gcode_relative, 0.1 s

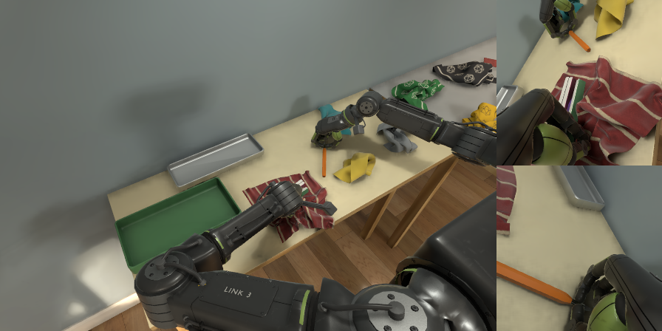R 583 -204 782, -1 1 -100, 74 67 0, 0, tips 18 36 106, 20 52 107, 7 45 63, -10 43 56, -22 41 51. L 414 59 795, 0 1 -100, -71 71 0, 0, tips 14 -40 124, 17 -50 125, 6 -44 67, -10 -42 59, -22 -40 54. Base. Camera 53 390 1515, 59 -32 -74, -50 -87 -2

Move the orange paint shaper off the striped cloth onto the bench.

T1 G91 G1 X2.9 Y0.5 Z-0.6 A0.0 B0.0 C0.0 S0.4
